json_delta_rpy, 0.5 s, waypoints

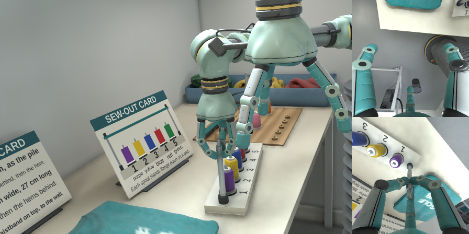R 586 15 157, 0 0 -100, 42 91 0, 7, tips 0 -13 145, 9 2 144, -12 7 145. L 554 320 321, 0 0 -100, 0 -100 0, 142, tips 0 82 147, 71 -41 147, -71 -41 147. Camera 753 822 506, -9 -95 -29, -99 12 -11

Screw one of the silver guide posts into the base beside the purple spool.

{"right": {"position": {"x": 1.1, "y": -0.2, "z": 0.4}, "rotation": {"roll": -0.1, "pitch": 0.0, "yaw": -9.0}, "grip": 0.07, "thumb": {"thumb_x": 2.0, "thumb_y": 14.5, "thumb_z": -8.6}, "index": {"index_x": -24.3, "index_y": 2.1, "index_z": -14.0}, "middle": {"middle_x": 14.5, "middle_y": -20.7, "middle_z": -14.3}}, "left": {"position": {"x": 0.2, "y": -0.1, "z": -0.1}, "rotation": {"roll": 0.1, "pitch": 0.0, "yaw": 0.8}}}
